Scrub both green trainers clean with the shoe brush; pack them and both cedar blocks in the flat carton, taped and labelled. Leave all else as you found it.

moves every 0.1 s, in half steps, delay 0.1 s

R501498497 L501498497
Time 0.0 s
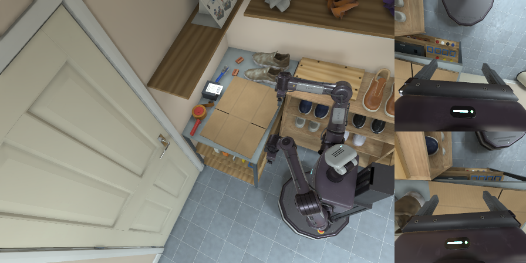C561 R560856470500600500464500407110e623790428 L531853371500600500464500407110e555781292

R499498498503498501500 L504500498501498497500
R496500500504496503500 L506500503500496496500
R488502502507490505500 L511500508500494491500
R481504508514484509500 L517502511500490484500
R472506511521476514500 L523502517502486478500
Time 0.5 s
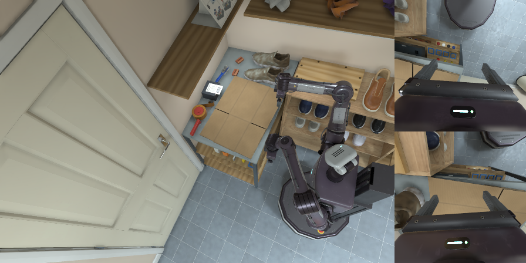C561 R557856471497600504470503405110e624791428 L533853373506600500468502405110e554782293

R460506515527470517500 L528502523501482472500
R452506517531464520500 L533502528500478466500
R442510520536458524500e538536532 L537502535501474461500
R437510522539452527500e539550543 L542502541504470457500
R433508523542450527500e538552541 L547502545502466453500
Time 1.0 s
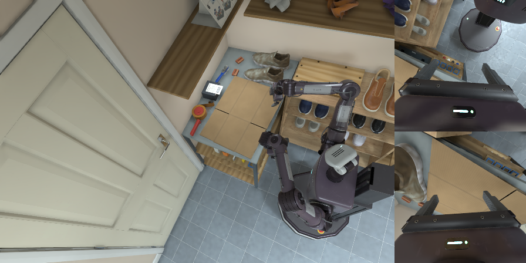C561 R544859477473592528500529404110e634797434 L542854382536593505490509401110e539789296

R432506521545450528500 L548500547502466449500
R433506518545450528500 L549500549503466446500
R433506515542450527500 L547498550503464446500
R433508515542450527500 L546496552501464447500
R435508514545448528500e518570533 L546496552502466449500
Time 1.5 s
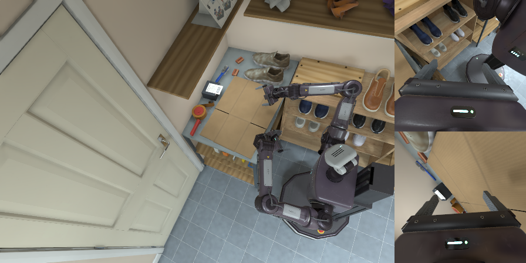C561 R524861483435565538528568432110e644812444 L555854396571565525528506404110e514816298

R435506514545448528500e509564529 L544496551502466449500
R438506511542450527500 L539496547503466451500
R441508509541452526500 L534496543503468455500
R447508508538456525500 L530494538503472460500
R455508506534462520500e470562528 L527496533502478465500
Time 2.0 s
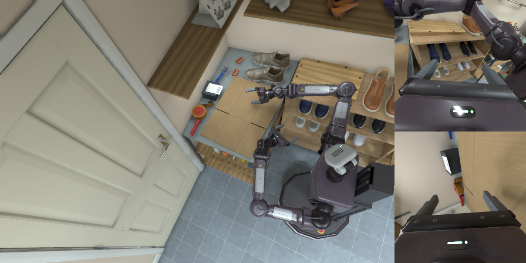C561 R506863486407533519529594480110e645830452 L565853410581529551556487418110e505852299

R466506505527468517500e468550522 L523498526503482471500
R477502503521476514500e467528515 L518496520501484477500
R485500501515482510500e473512510 L512498514500488484500
R492498498510488506500 L508498507501492490500
R498500496505494504500 L505498502502496495500
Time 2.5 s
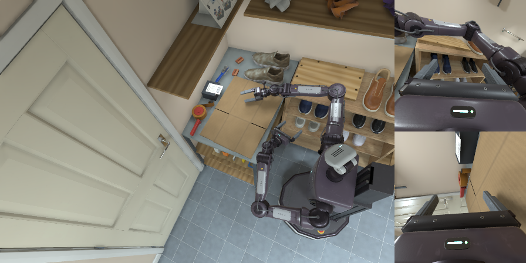C561 R498865488402518500518598506110e637840457 L570853417577510563563474427110e507870300

hold
R503498496
hold
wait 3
R506494494 L503498496
hold
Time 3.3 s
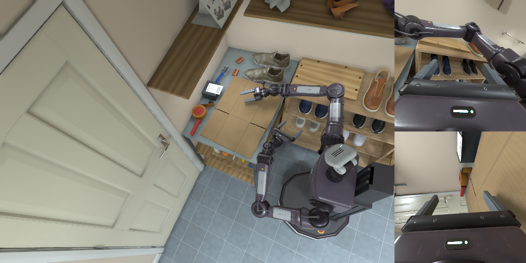C561 R497865488401516499516598507110e636840458 L570853417577509564563473428110e508871300

L503498496
hold
hold
R504496495
R504494495 L501496497
R503488496e496490502 L501488497e502496504
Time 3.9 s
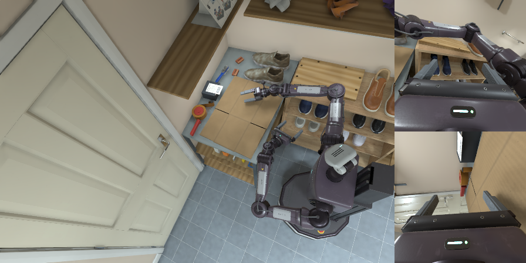C561 R498865487401516499516598507110e637841458 L570853417577509564563473428110e508871300

R503480496e496480500 L503480496e502486504
R505472497e496472500 L503476496e501476502
R504464495e497466499 L501468497e501468502
R503458496e496460500 L501460497e501462502
R503454496e497458499 L501454497e499458503
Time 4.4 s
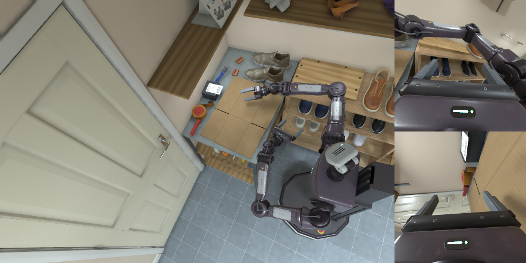C561 R498859487401516499516598507110e637836458 L570847417577508564563473428110e508866300

R505456497e497460499 L501456497e500460504
R505458497e498460501 L503460496e502464504
R503458496e496456500 L503460496e501460502
R503458496e496456500 L501458497e501460502
R504458495e496458500 L501460497e501460502
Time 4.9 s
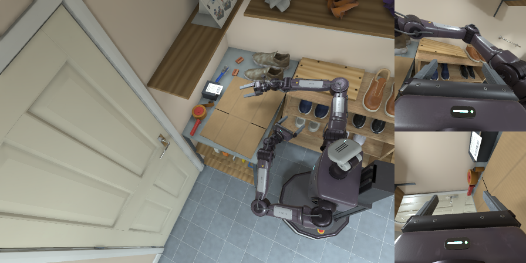C561 R498847487401516499516598507110e637825458 L570835417577509564563473427110e508855300

R505458497e497458499 L501460497e501460502
R505460497e496458500 L501460497e501460502
R503458496e496456500 L501458497e501460502
R503458496e496456500 L501460497e501460502
R504456495e496456500 L501458497e501460502
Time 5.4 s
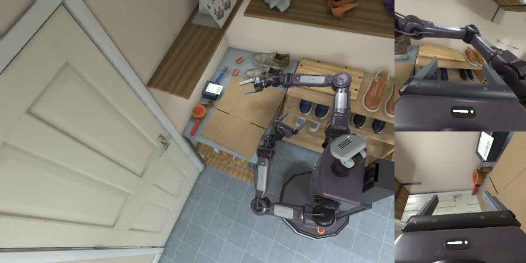C561 R498836487401516499516598507110e637814458 L570824417577509564563473428110e508844300

R504456495e496456500 L503460496e501460502
R505454497e496456500 L503456496e501458502
R505458497e496456500 L501458497e501460502
R503460496e496456500 L501460497e501462502
R503460496e496458500 L501462497e501462502
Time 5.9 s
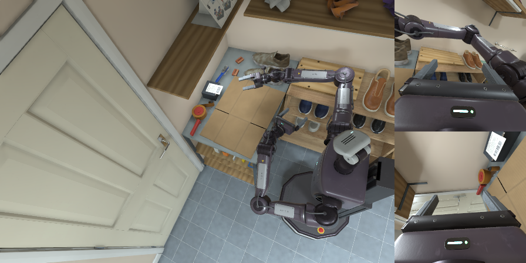C561 R498825487401516499516598507110e637802458 L570813417577509564563473428110e508833300

R504460495e496458500 L501462497e501462502
R504458495e496458500 L503460496e501460502
R504454495e496456500 L503456496e501458502
R505458497e496454500 L503460496e501460502
R505460497e496456500 L501460497e501460502
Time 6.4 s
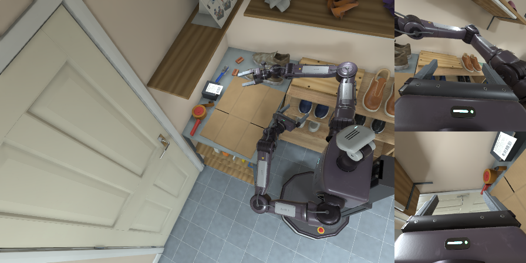C561 R497814487401516499516598507110e637792458 L570802417577509564563473428110e508822300

R504458495e496456500 L501460497e501460502
R504456495e496456500 L501456497e501458502
R504454495e496454500 L503456496e501458502
R505456497e496454500 L503458496e501458502
R504456495e496454500 L503460496e501460502
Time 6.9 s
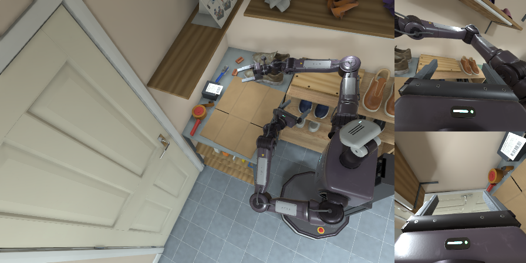C561 R498802487401516499516598507110e637780458 L570790417577509564563473428110e508810300

R504458495e496456500 L501460497e501460502
R504458495e496456500 L501460497e501460502
R505462497e494456501 L503462496e501460502
R504466495e494456501 L503468496e502464499
R504474495e494464501 L500476496e502472499
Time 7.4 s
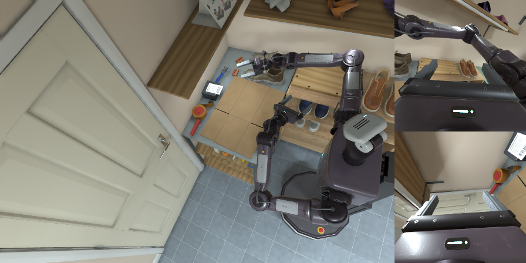C561 R498791487401516499516598507110e637769458 L570779417577509564563473428110e508799300

R504484495e494478501 L500484496e501482502
L503492496e499490503
R504494498 Le500498504
hold
hold
